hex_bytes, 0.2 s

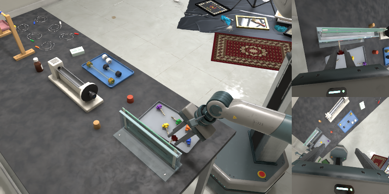R -48 305 970, 0 100 0, 12 0 99, 128. L 101 807 562, -48 87 12, -64 -44 63, 29. Camera 888, -1 72 70, 100 1 0

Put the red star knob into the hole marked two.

8008008008008008000008078097FE876802827FFF
